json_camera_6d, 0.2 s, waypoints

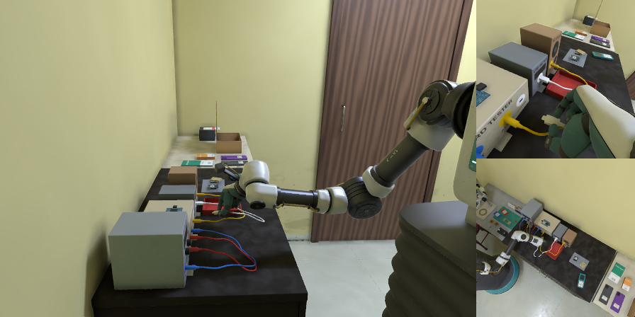R -63 183 1051, -44 87 20, -14 -29 95, 5, tips 18 31 107, 18 57 109, 7 45 63, -11 43 56, -22 42 51. Base. Camera 538, 1 -96 -30
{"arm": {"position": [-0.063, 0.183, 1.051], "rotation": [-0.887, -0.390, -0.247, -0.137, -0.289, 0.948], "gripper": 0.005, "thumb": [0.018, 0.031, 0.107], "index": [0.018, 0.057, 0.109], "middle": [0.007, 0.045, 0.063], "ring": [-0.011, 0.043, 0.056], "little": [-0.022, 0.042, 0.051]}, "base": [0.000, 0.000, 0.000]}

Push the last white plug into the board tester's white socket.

{"arm": {"position": [-0.093, 0.191, 1.065], "rotation": [-0.897, -0.405, -0.179, -0.057, -0.294, 0.954], "gripper": 0.000, "thumb": [0.017, 0.033, 0.104], "index": [0.020, 0.049, 0.104], "middle": [0.007, 0.045, 0.063], "ring": [-0.011, 0.043, 0.056], "little": [-0.022, 0.042, 0.051]}, "base": [0.000, 0.000, 0.000]}
